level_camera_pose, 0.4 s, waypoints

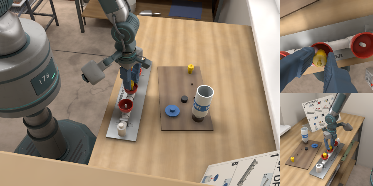R -44 701 659, 0 100 -1, -64 -1 -77, 23. Base. Camera 795, 0 75 66, 100 0 0
R489675415500600499436499423023 B500500500

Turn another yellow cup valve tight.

R488675417501600500400501500000 B501500500
